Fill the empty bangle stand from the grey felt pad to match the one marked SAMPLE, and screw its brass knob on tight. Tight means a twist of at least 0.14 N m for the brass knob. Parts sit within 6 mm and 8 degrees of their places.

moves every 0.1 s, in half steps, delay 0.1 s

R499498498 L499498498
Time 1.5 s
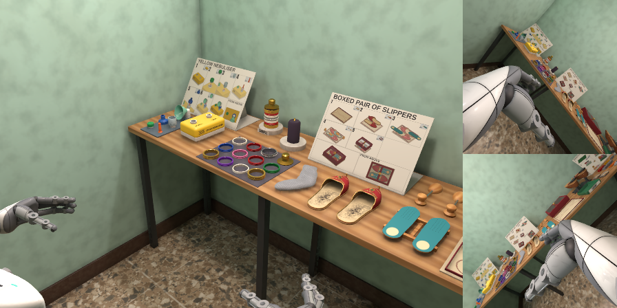C529 R516649389476517596597507523104t509490633i525612635m507613635r489613631e546700293 L384664470599516496498487401104t509510633i525388635m506387635r489387631e284722432

Ri499500500m500498500
Ri497500500m499479498r500489501
Ri494500500m498453484r499455493
Ri493500499m500441458r499437468
Rm501457454r500446443
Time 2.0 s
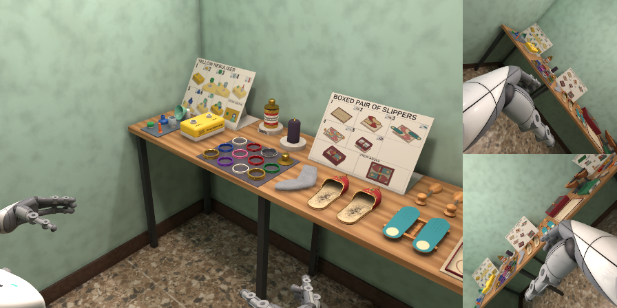C529 R516649389476517596597507523088t509490633i520612635m505577627r488583630e546700293 L384663470599516496498487401104t509510633i525388635m506387635r489387631e284722432

Rm502482466r501475449
Rm501496486r501494476
Rm500499493r501499493
Rm500500495r501500497
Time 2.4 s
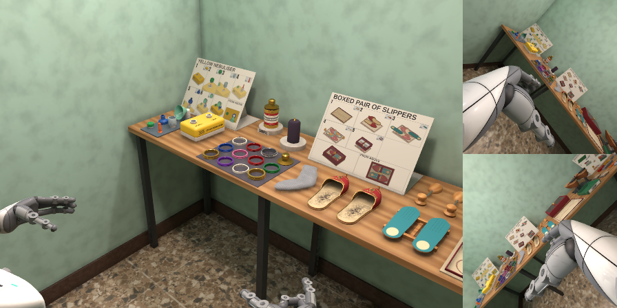C529 R516649389476517596597507523074t509490633i517612634m507547585r489543575e546700293 L384663470599516496498487401104t509510633i525388635m506387635r489387631e284722432

hold
R499492498e500492500 L499492498e500494500
R499482498r500500499e500484500 L499482498e500484500
R498472496e500474500 L499472498e500474500
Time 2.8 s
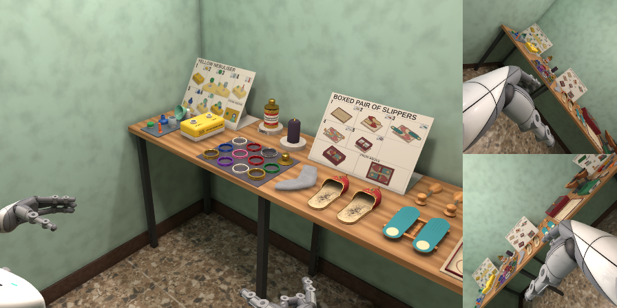C529 R516648389476517596597507523074t509490633i517612634m507547580r490543572e546700293 L384663470599516496498487401104t509510633i525388635m506387635r489387631e284721432

R497466497e500466500 L497466499e502468499
R497458499e500458500 L497458499e500462500
R499450498e501452502 L499450498e501454502
R499444498e503446503 L499444498e500446504
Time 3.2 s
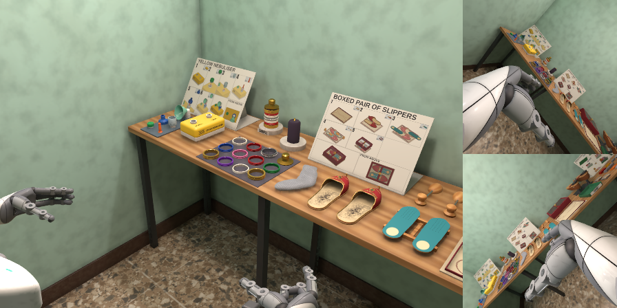C529 R516641389476517596597507523074t509490633i517612634m507547580r490543571e546693293 L384655470599516496498487401104t509510633i525388635m506387635r489387631e284715432

R499444498e503444503 L499444498e500446504
R499450498e500450500 L499450498e501452502
R499452498e500452500 L499452498e500454500
R499452498e500454500 L498452496e500456500
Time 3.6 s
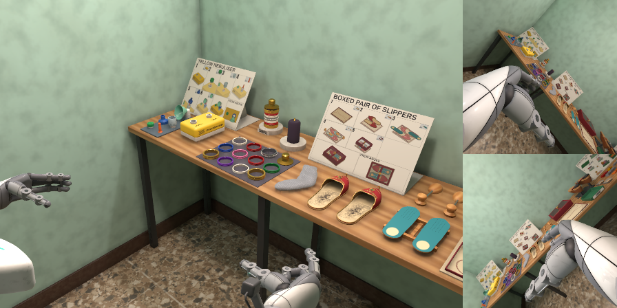C529 R516630389476517596597507523074t509490633i517612634m507547580r490543571e546682294 L384644470599516496498487401104t509510633i525388635m506387635r489387631e284704433

R497452499e500454500 L497452497e500456500
R497452497e500454500 L497454499e500456500
R498456496e500456500 L499456498e500458500
R499458498e500460500 L499458498e500460500
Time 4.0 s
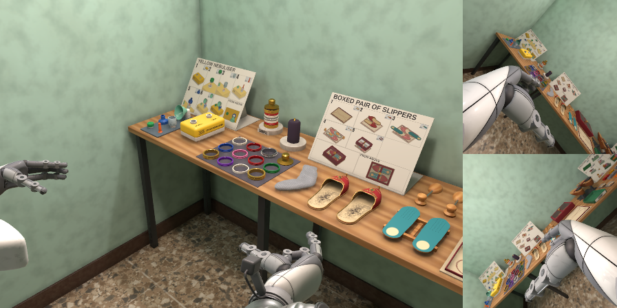C529 R516620389476517596597507523074t509490633i517612634m507547580r490543571e546672294 L384634470599516496498487401104t509510633i525388635m506387635r489387631e284694433

R499456498e500456500 L499456498e500458500
R499454498e500456500 L499456498e500458500
R499456498e500458500 L499456498e500458500
R499456498e500456500 L499454498e500458500
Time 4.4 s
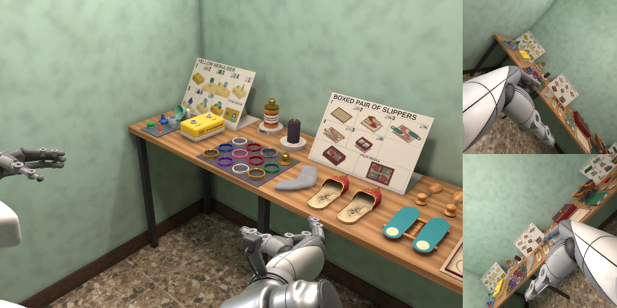C529 R516612389476517596597507523074t509490633i517612634m507547580r490543571e546663293 L384627470599516496498487401104t509510633i525388635m506387635r489387631e284685433

R498456496e500456500 L499456498e500458500
R498456496e500458500 L498458496e500460500
R497458499e500460500 L497460497e502462499
R497456499e500458500 L497456499e502458499
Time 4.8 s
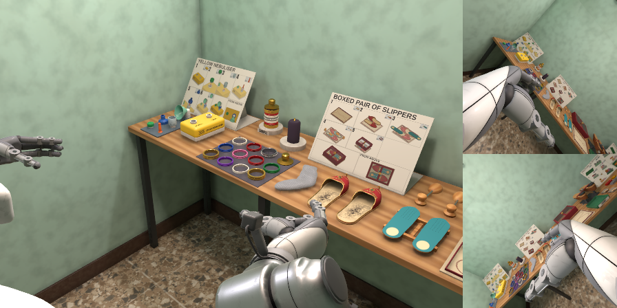C529 R516603389476517596597507523074t509490633i517612634m507547580r490543571e546655293 L384617470599516496498487401104t509510633i525388635m506387635r489387631e284676433

R499452498e500454500 L499452498e501454502
R498454496e500456500 L499454498e500456500
R498454496e500456500 L499454498e500456500
R499454498e500454500 L499452498e500456500
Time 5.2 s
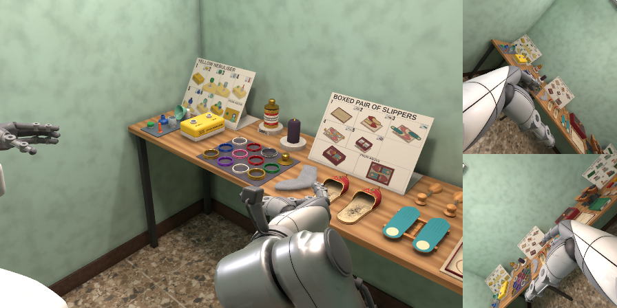C529 R516594389476517596597507523074t509490633i517612634m507547580r490543571e546646294 L384608470599516496498487401104t509510633i525388635m506387635r489387631e284667433

R499450498e500452500 L498450496e501452502
R499452498e500452500 L498452496e500454500
R497454497e500456500 L499454498e500456500
R497456497e500456500 L497456499e500458500
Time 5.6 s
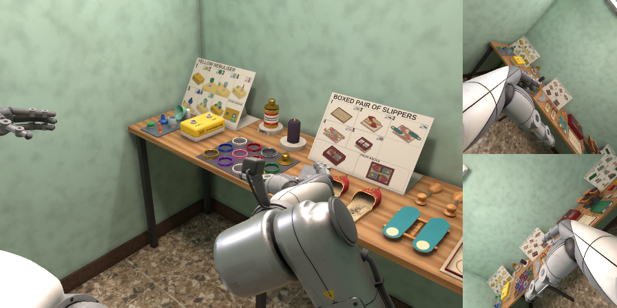C529 R516584389476517596597507523074t509490633i517612634m507547580r490543571e546636294 L384598470599516496498487401104t509510633i525388635m506387635r489387631e284658433

R499458498e500458500 L497458499e502460499
R499464498e497466497 L499464498e500466496
R499472498e497474497 L499472498e502472495
R498482496e497482499 L498480496e500482496
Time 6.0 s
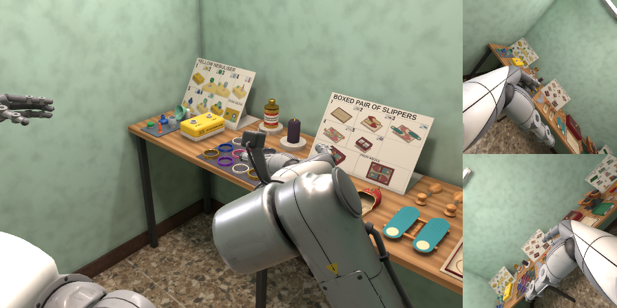C529 R516576389476517596597507523074t509490633i517612634m507547580r490543571e546628293 L384590470599516496498487401104t509510633i525388635m506387635r489387631e284649432

R498490496
hold
hold
hold
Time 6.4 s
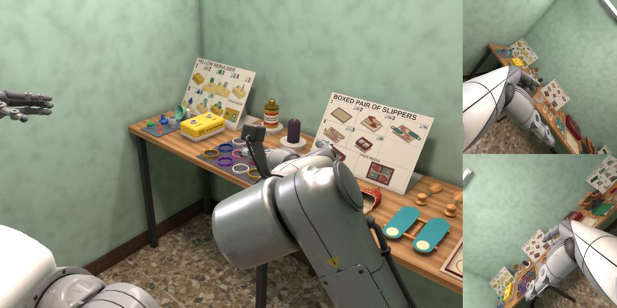C529 R516575389476517596597507523074t509490633i517612634m507547580r490543571e546626293 L384589470599516496498487401104t509510633i525388635m506387635r489387631e284647431

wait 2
B504501499
B510504497
B516506494
B522509492
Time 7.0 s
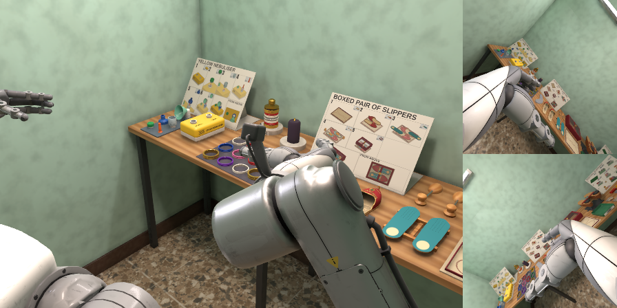C529 R516574390477516596597507522074t509490633i517612634m507547580r490543571e545626294 L384588471599516495497487401104t509510633i525388635m506387635r489387631e284647434

B529511490
B535513488
B540514487
B545517485
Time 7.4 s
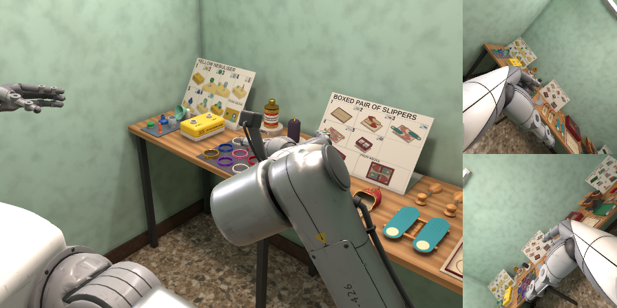C529 R517574399479517596598507520074t509490633i517612634m507547580r490543571e544626302 L387589484598516493495487401104t509510633i525388635m506387635r489387631e286647449

B551519483
B555520481
B559521480
B562522479
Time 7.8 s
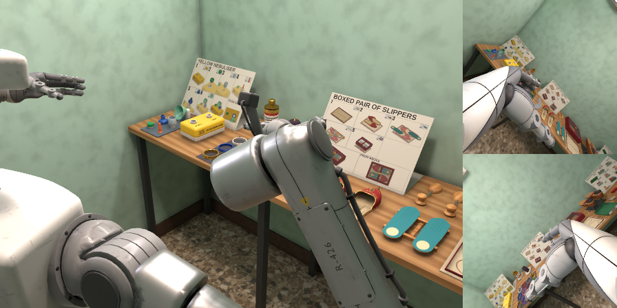C529 R519575412483517597598507516074t509490633i517612634m507547580r490543571e541626317 L393589502598516489491487401104t509510633i525388635m506387635r489387631e291647475

R499498498 B565524478
B567524477
B570525476
B570525476
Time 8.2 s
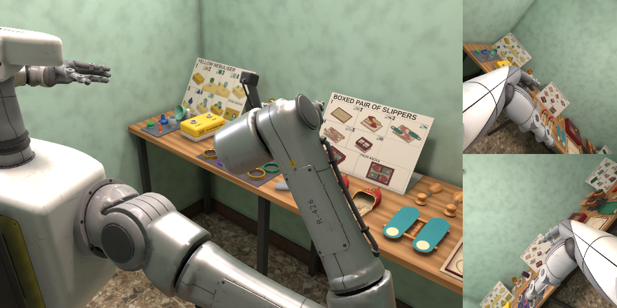C529 R523574435490517598599507509074t509490633i517612634m507547580r490543571e539626336 L404589534597516482484487402104t509510633i525388635m506387635r489387631e299647510

B572526476
B572526476
B571526476
B570525476
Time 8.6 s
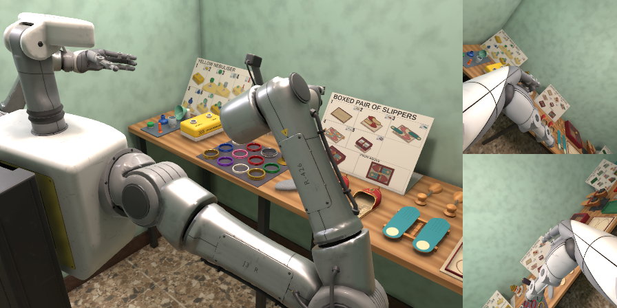C529 R529574458497517599600507502074t509490633i517612634m507547580r490543571e538626357 L416589564596516475477487404104t509510633i525388635m506387635r489387631e310647547

B568524477
B566524478
B563523478
B559521480
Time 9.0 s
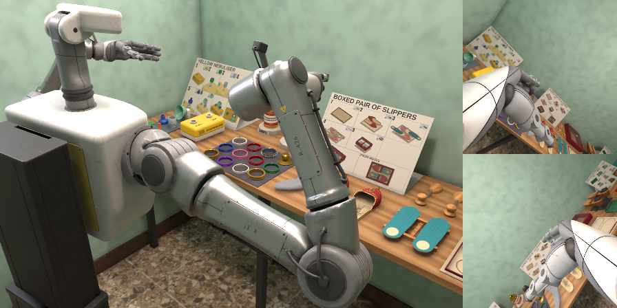C529 R535574476503517599600507496074t509490633i517612634m507547580r490543571e538626378 L429589589594516469471487405104t509510633i525388635m506387635r489387631e324647583

B556520481
B552519483
B547517484
B541515486
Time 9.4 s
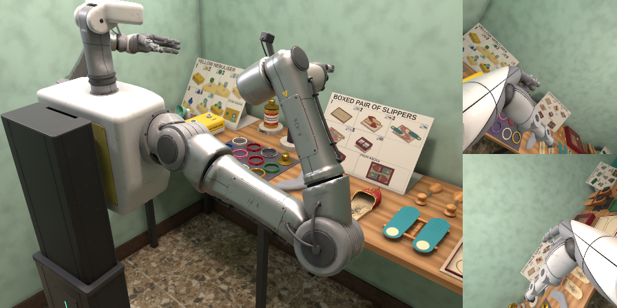C529 R543574496509517598599507490074t509490633i517612634m507547580r490543571e539626395 L444589615592516464465487407104t509510633i525388635m506387635r489387631e337647611

B536514488
B530512490
B524509491
B518506493
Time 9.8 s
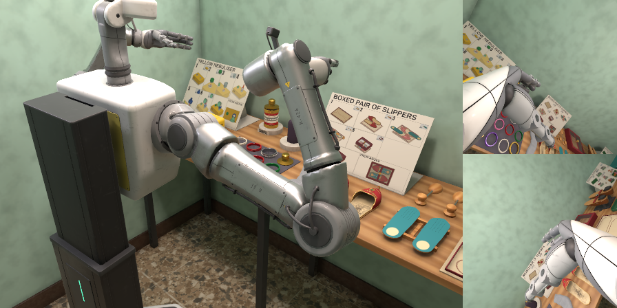C529 R548575507512517598599507486074t509490633i517612634m507547580r490543571e540626406 L453589630590516460462487408104t509510633i525388635m506387635r489387631e346647630

B512504496
hold
B507503498
B518507494
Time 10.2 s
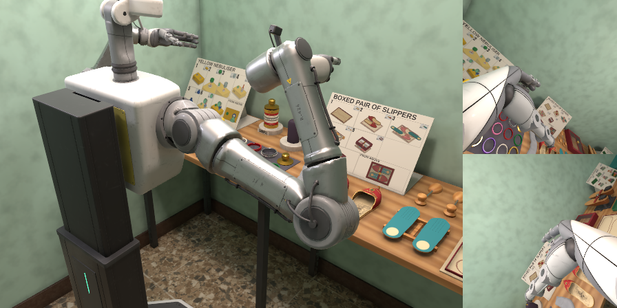C529 R550575511514517598599507485074t509490633i517612634m507547580r490543571e541626410 L457589635590516459461487409104t509510633i525388635m506387635r489387631e350647636

B533513489
B545517485
B553519482
B556520481
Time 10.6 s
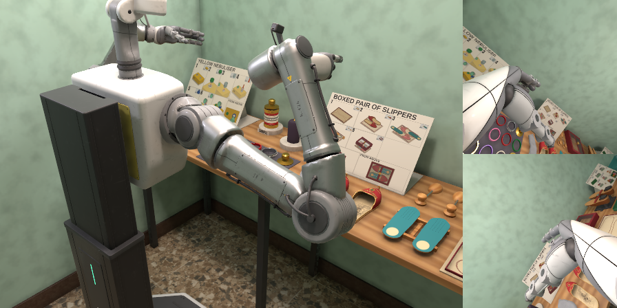C529 R553574517516516597598507482074t509490633i517612634m507547580r490543571e543625419 L464588644589516457459488410104t509510633i525388635m506387635r489387631e357647650

B554520482
B548518484
B538514487
B525509491
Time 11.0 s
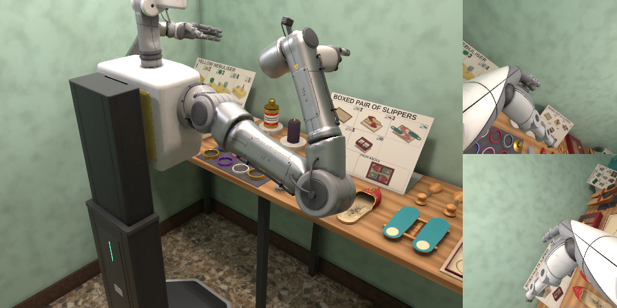C529 R563575534521517596597507477074t509490633i517612634m507547580r490543571e546626434 L480589665586516452454487412104t509510633i525388635m506387635r489387631e373647675

hold
hold
hold
hold
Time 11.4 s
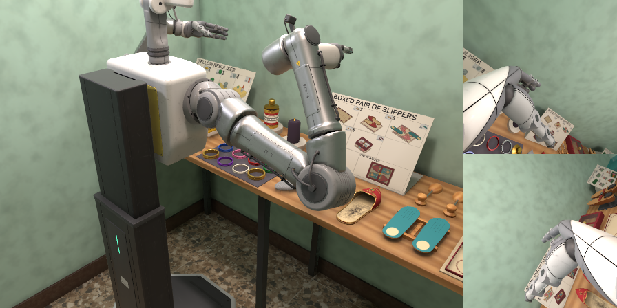C529 R565574538523517596597507476074t509490633i517612634m507547580r490543571e547626439 L484589670586516451452487413104t509510633i525388635m506387635r489387631e377647682

hold
hold
hold
hold
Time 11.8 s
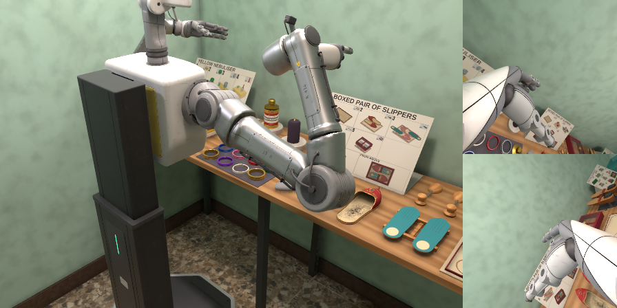C529 R565575538523517596597507476074t509490633i517612634m507547580r490543571e547626438 L485589670586516451453487413104t509510633i525388635m506387635r489387631e378647682

hold
hold
hold
E500503
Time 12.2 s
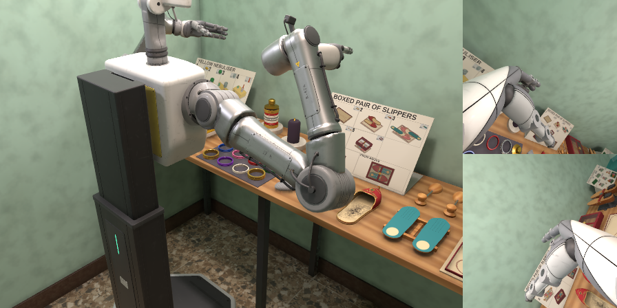C529 R565574537523517596597507476074t509490633i517612634m507547580r490543571e547626438 L484589669586516451453487413104t509510633i525388635m506387635r489387631e378647682

E503520
E508550
E515586
E519615
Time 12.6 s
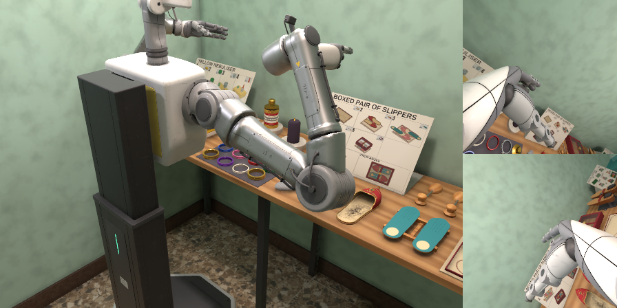C529 R565574537523517596597507476074t509490633i517612634m507547580r490543571e547626438 L484589670586516451452487413104t509510633i525388635m506387635r489387631e378647682

E522631
E521630
E518611
E513577
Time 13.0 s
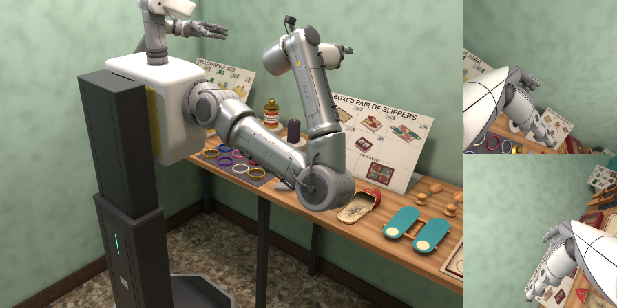C529 R565574538523517596597507476074t509490633i517612634m507547580r490543571e547626438 L484589670586516451453487413104t509510633i525388635m506387635r489387631e378647682

hold
hold
hold
hold
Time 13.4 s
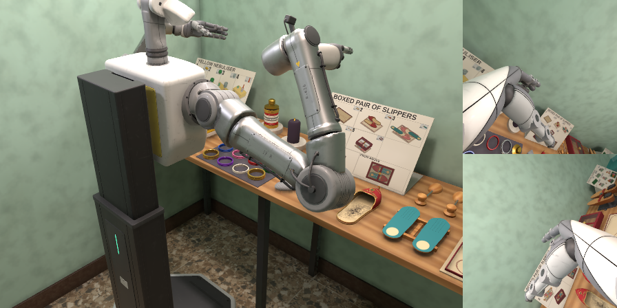C529 R565574537523517596597507476074t509490633i517612634m507547580r490543571e547626438 L484589670586516451453487413104t509510633i525388635m506387635r489387631e378647682

hold
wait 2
R515524516503498511500t500504501i499492502
R532552533502498523500t501507501i499490502
R543572547504498533500t502510500
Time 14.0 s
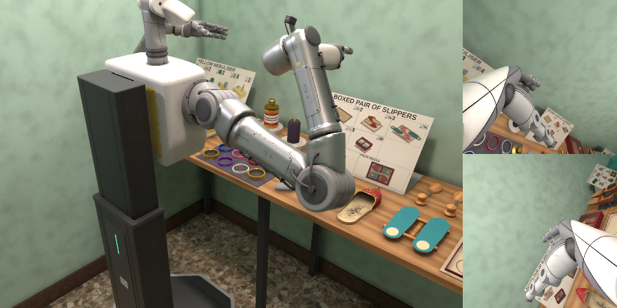C529 R566576539522517596597510476072t509491633i517611634m507547580r490543571e547626438 L484589670586516451453487413104t509510633i525388635m506387635r489387631e378647682

R544578555504496535500t501509500i500495500
R536580563501494533500t500503500i500497500
R527580568498492530500i500499500
R516576574497492528500t500508501i500494501m500500499r500500499
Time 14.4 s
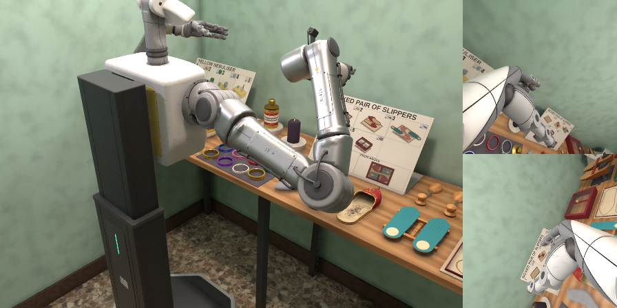C529 R574592550514519597593532480057t511501634i516601636m507547580r490543571e548627440 L484589670586516451453487413104t509510633i525388635m506387635r489387631e378647682

R507574579494490528500t500501500i500500499m500499500r499500500e535440519
R497572583493490524500t499501500i500499500m500499500e539418523
R489568583490488521500t500512500i501487500m500500498r500500499
R482560576490488518500t500498499i500501500m500501500r501500500
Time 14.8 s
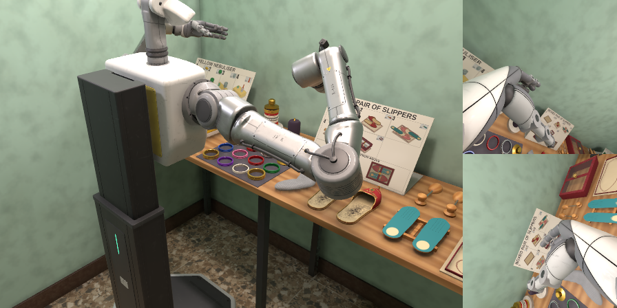C529 R576608567503524597586549485053t511503634i516599636m507547580r489543571e555616444 L484589670586516451453487413104t509510633i525388635m506387635r489387631e377647682

R479552568490488515500t499502500i500497500
R479544556493490513500t499493499i500508499r500500501e523378547
R481532541493494510500m500500501e525424546
R482524531494494506500e533498540
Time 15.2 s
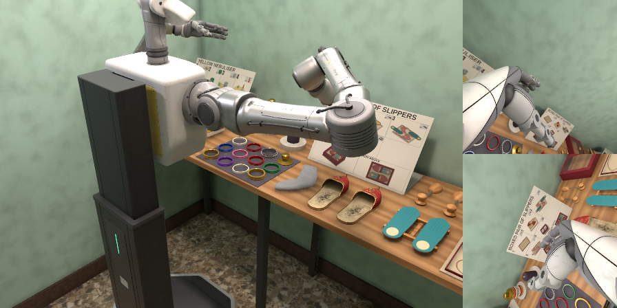C529 R572620582492530595581557488050t511505634i516595636m507547580r490543571e562593453 L484589670586516451453487413104t509510633i525388635m506387635r489387631e377647682

R481522529493494504500e546548545
R481524529493492504500i500501500e547572549
R477528539493492504500e551578562
R464540557489488505500e561594592
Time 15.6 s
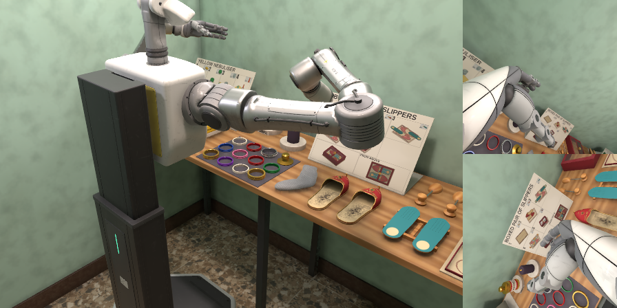C529 R568625588487534593580560489054t511503634i516599635m507547580r489543571e569598461 L484589670586516451453487413104t509510633i525388635m506387635r489387631e377647682

R448550573484486507500e564594621
R439556575482484504500
R434554572482484501500
R431554567480484500500
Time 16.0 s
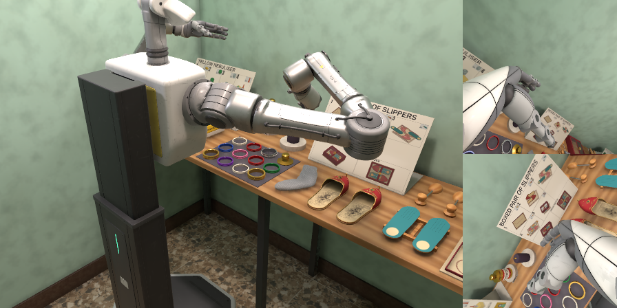C529 R559635602478542588578562490054t511503634i516599635m507547580r489543571e581615483 L485589670586516451453487413104t509510633i525388635m506387635r489387631e377647682

R428556561480484497500
R426558555479482493500
R424560551478482488500
R423562547475482485500
